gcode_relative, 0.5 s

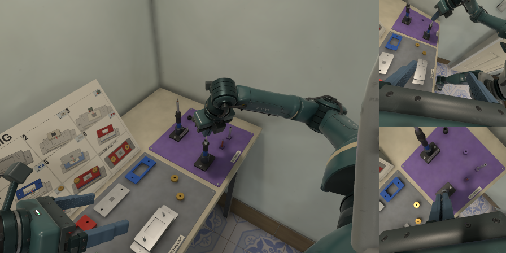R 449 -365 154, 29 -19 -94, -53 -85 1, 2. L 444 32 283, -27 -79 -55, -94 11 31, 110. Base. Camera 196 122 693, 40 -61 -69, -84 -54 0

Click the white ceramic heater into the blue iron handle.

T1 G91 G1 X-0.4 Y0.0 Z-4.0 A0.0 B0.0 C0.0 S0.0
